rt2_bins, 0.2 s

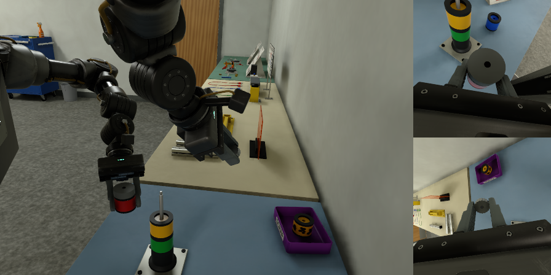R 538 -98 297, 67 23 -71, -27 -81 -52, 26. L 351 77 104, -2 -79 -62, -100 2 0, 49. Base. Camera 312 -558 528, 33 87 -37, 94 -34 4

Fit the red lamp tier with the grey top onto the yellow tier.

0 128 128 128 128 128 128 255 136 114 161 128 128 128 164 128 128 128
